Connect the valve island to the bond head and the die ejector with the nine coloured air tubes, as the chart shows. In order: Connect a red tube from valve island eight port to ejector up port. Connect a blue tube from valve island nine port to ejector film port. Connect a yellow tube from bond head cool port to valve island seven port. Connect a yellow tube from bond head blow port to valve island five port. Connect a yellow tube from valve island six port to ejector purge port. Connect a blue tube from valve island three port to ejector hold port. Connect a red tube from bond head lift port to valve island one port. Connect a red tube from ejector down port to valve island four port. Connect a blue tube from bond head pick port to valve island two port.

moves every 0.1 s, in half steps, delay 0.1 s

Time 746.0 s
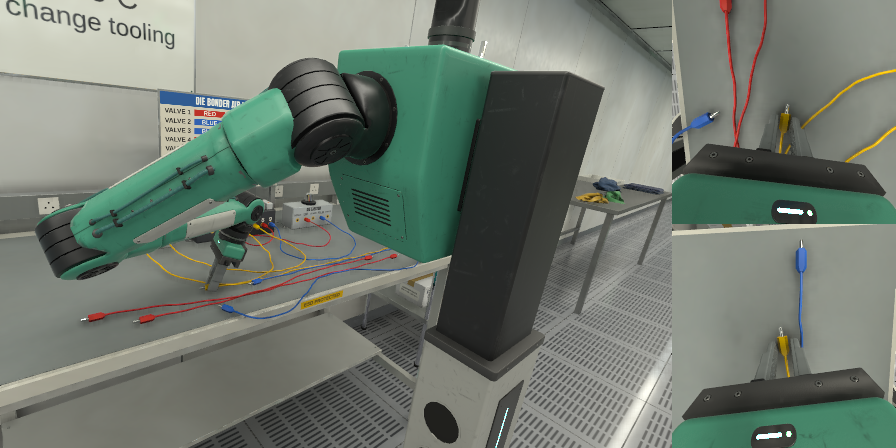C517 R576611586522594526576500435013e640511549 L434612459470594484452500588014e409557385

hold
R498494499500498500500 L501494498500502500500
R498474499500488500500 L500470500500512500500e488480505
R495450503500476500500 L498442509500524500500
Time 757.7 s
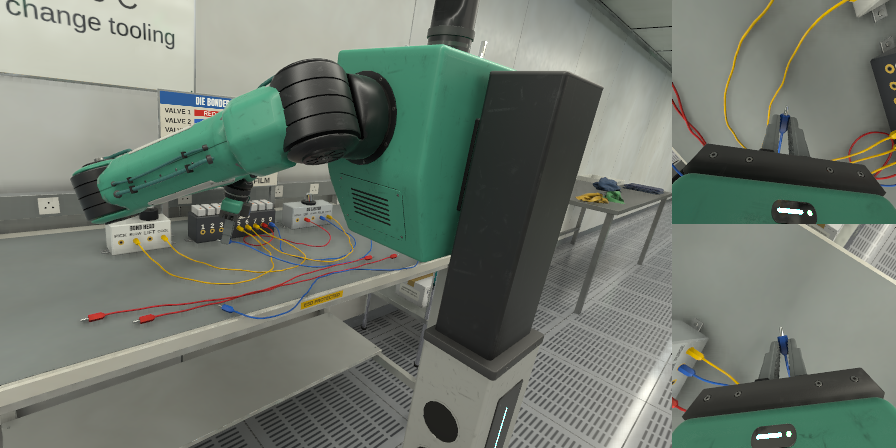C517 R537594607502594534600500494013e617508560 L430596500483599500503500600013e405542413

R369496459502460501500 L452500580502544501500
R373496449502460501500 L467500585502546501500
R376496441500460500500 L487500589502546501500e529496567
R379498436500460500500 L503502589502544501500
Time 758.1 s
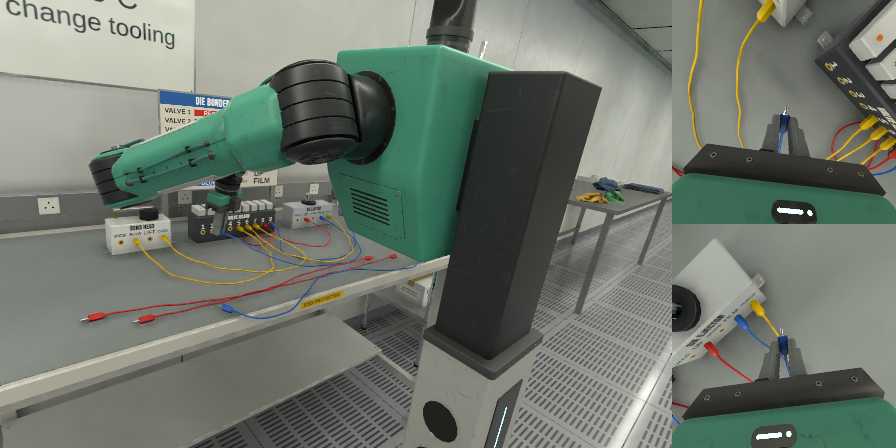C517 R512594599493594534598500521013e604509563 L422596516484599505532500595013e407539421

R379500433499460502500 L513508583502544501500
R388508441499460502500 L514516567502544501500
R404518455502460501500 L506526545502544501500
R431528475502462501500e440514496 L499532526500540500500
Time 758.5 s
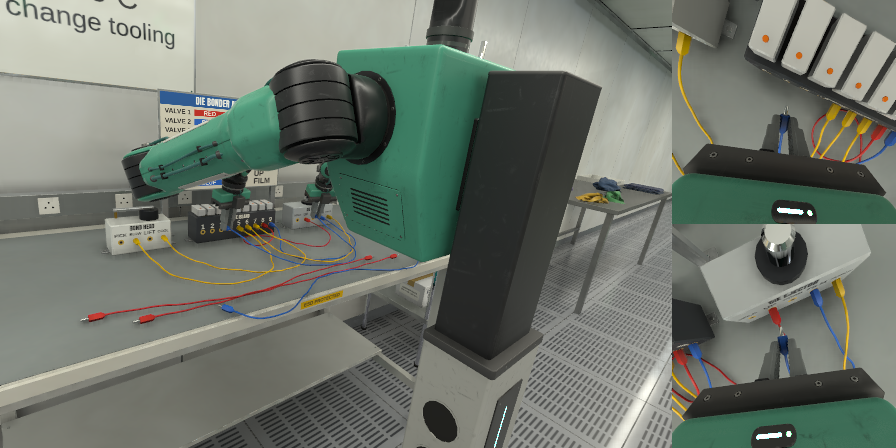C517 R485597585482594530585500552013e582513564 L424601533486598511564500577013e415539436

R461532496500470500500e464514496 L494528513500530500500
R485524505500482500500 L496518507500518500500
R497512503502492501500 L499506502
hold
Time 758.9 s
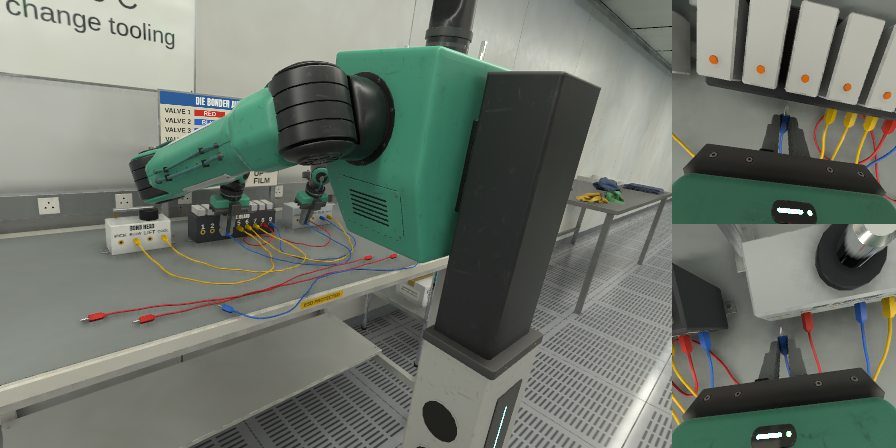C517 R480602586478594527577500564013e578515563 L423605536488599513575500566013e416540437

R503496497500500500500
hold
hold
R493500508 L493498508501502498500
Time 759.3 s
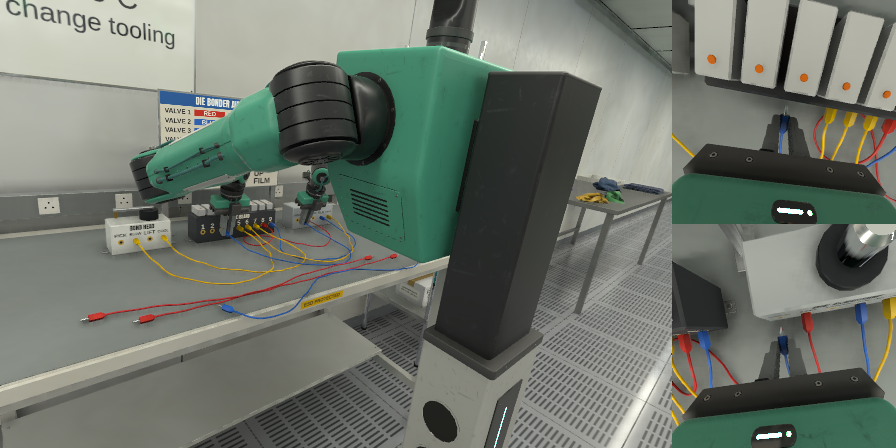C517 R480602586477594527576500565013e578515563 L423605536488598513575501566013e416540437

R487502515 L487498515501504498500
R487502515 L487498515
R491500511 L488498511502502501500
R496498505
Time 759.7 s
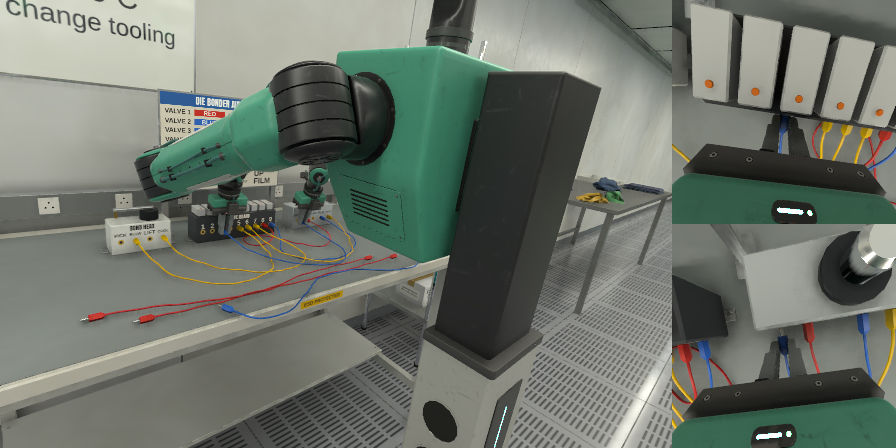C517 R477603589478594527576500565013e575516563 L420605539489599513576500565013e418539439

R497498500 L497498500
hold
hold
R492498506 L492498506
R485498514 L485496514
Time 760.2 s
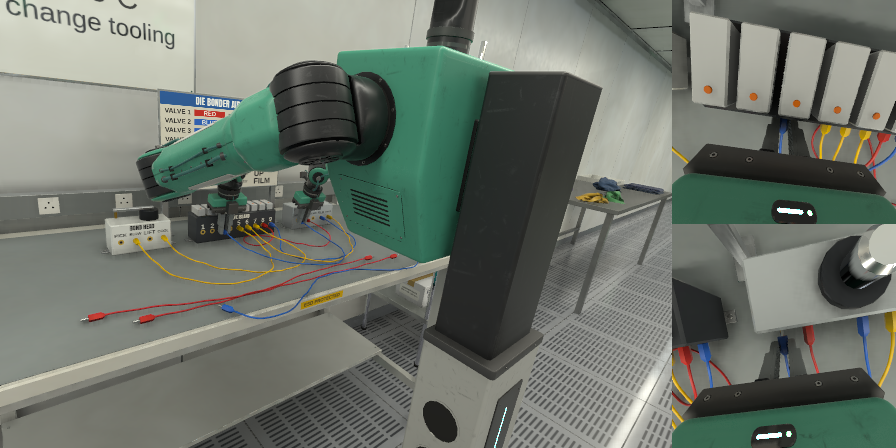C517 R477603589477594527576500565013e575516563 L420605540489598514577500564013e418539440

R483498517 L484496515
R483498517 L484496515e512488520
L487496512
R487498512
